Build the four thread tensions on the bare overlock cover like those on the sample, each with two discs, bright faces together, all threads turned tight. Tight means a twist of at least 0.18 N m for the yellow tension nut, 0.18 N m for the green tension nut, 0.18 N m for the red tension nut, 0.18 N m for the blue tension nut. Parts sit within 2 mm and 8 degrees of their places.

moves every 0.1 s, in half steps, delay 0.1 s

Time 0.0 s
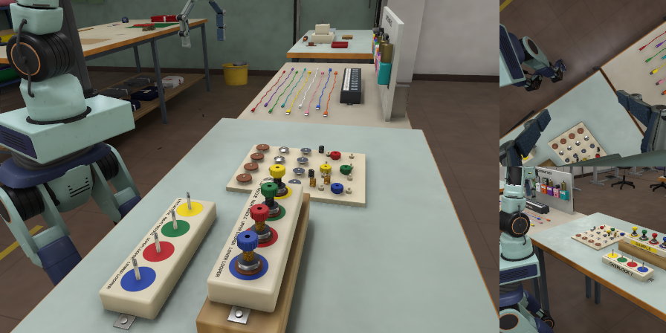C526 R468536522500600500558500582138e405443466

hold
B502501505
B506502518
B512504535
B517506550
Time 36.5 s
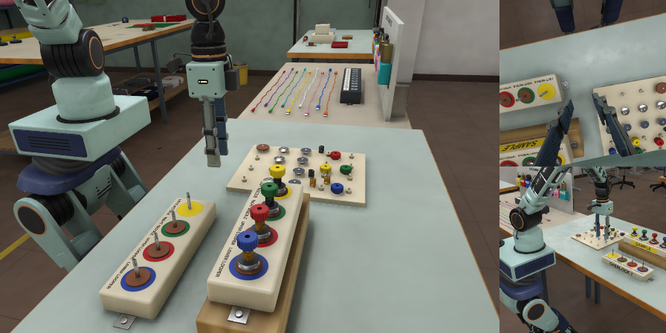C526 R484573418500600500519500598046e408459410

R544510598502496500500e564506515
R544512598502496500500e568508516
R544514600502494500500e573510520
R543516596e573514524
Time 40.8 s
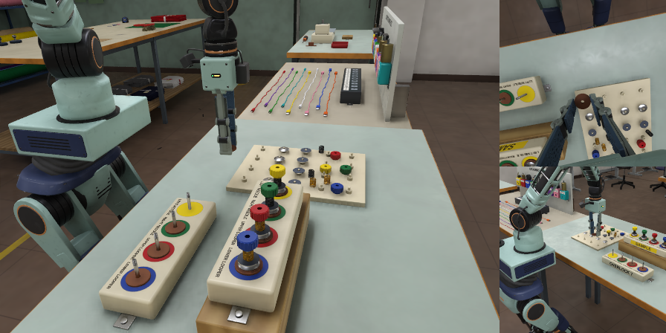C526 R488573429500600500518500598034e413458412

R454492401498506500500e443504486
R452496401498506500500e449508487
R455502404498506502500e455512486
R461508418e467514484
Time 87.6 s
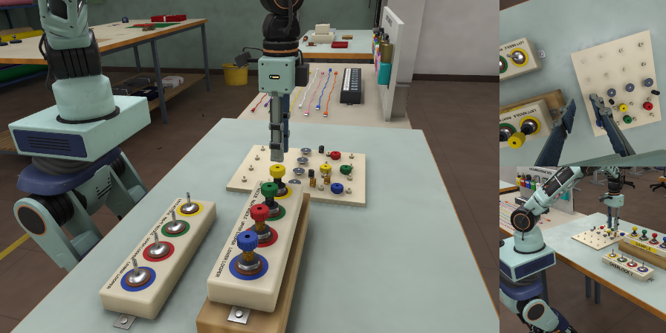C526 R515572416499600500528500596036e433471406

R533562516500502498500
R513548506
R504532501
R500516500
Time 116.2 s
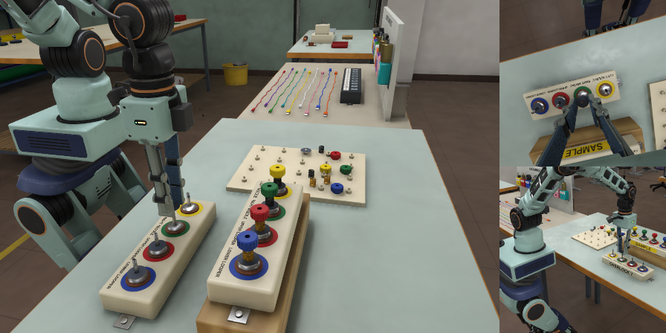C526 R466577377500600500525500597027e393465403

R502502500
R502504500
R502506500
R500506500
R500506500
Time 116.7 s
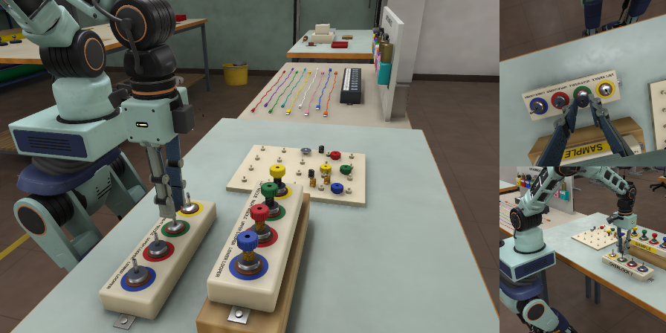C526 R467578377500600500525500597027e394465402

R500506500
R500508500
R500508500
R500506500
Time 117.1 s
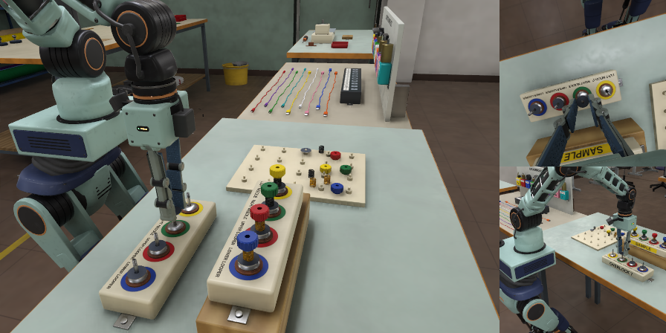C526 R467579377500600500525500597027e394466402

R500506500
R500506500
R500506500
R500508500
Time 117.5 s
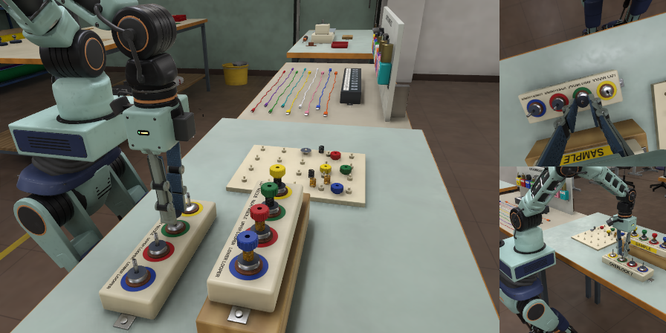C526 R467581377500600500525500597027e395466401

R500510500
R500510500
R500512500
R500512500
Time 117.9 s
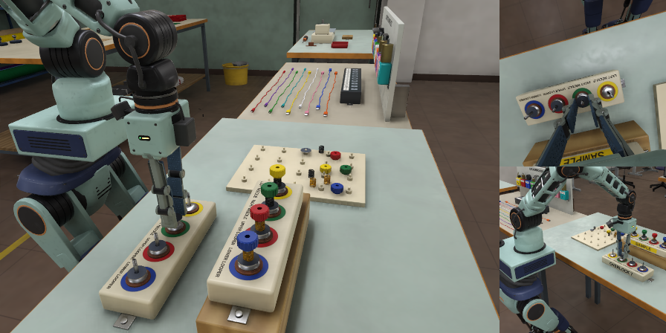C526 R467583377500600500525500597027e395467400

R500510500e497510492
R500508500e495508493
Re498502498
hold
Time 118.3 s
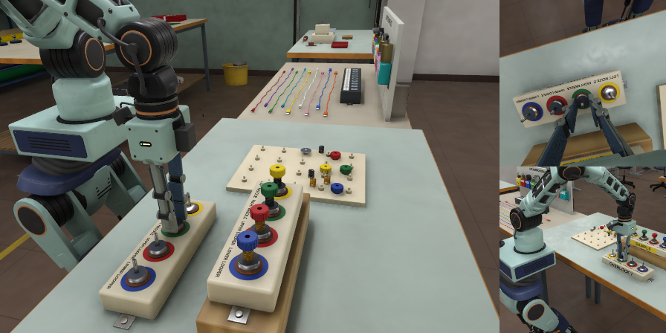C526 R467585377500600500525500597027e395469399

hold
hold
R500500500500500500510
R500500500500500500509
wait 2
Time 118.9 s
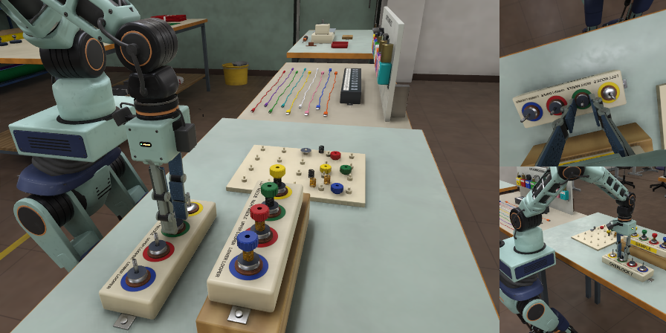C526 R467585377500600500525500597036e395469399

hold
hold
R500484500
R500466502
R505450505
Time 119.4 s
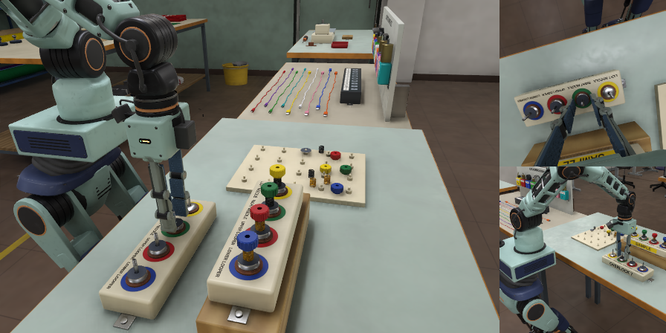C526 R467583377500600500525500597036e395468399

R513440514
R531446535
R547458561502498500500e524482518
R562472576502496500500e535488512
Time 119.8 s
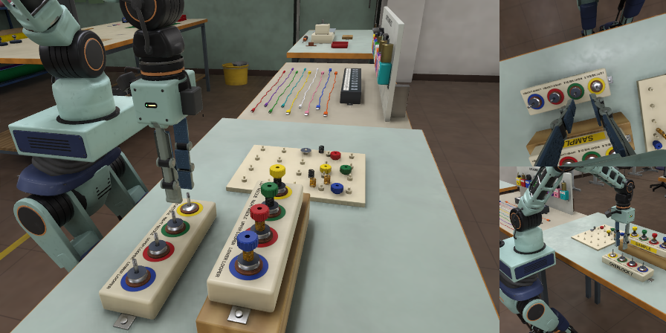C526 R472571383500600500525500597036e395462405

R565482580500496500500e547490512
R567490579500496500500e551494511
R567494581e554500509
R567498581502498500500e558502508
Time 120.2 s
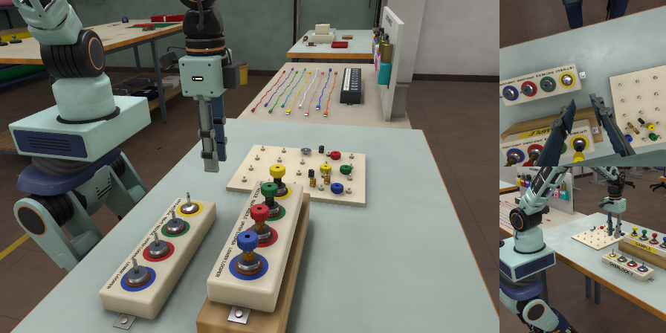C526 R486568401500600500522500598036e405460408

R565500582502496500500e560504508
R566504584e564508507
R565506582500498498500e567512508
R565510580500496498500e569516510
